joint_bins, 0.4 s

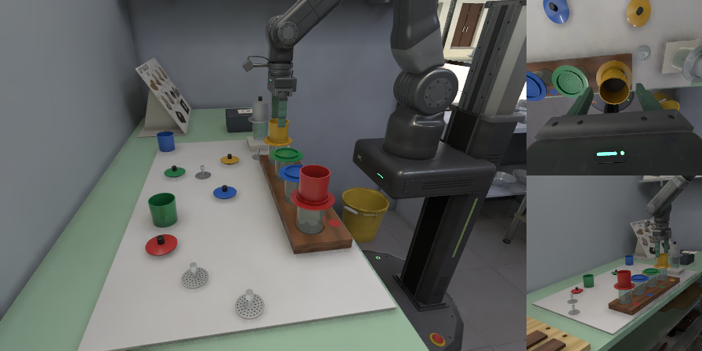R joints 3 26 105 0 49 -3, 440 -85 171, 0 0 -100, 0 -100 0, 78. Torso joints 481. Base. Camera 620 716 409, -15 -87 -46, -99 16 1

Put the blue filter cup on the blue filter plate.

143 144 86 129 150 122 182 128 128 128 128
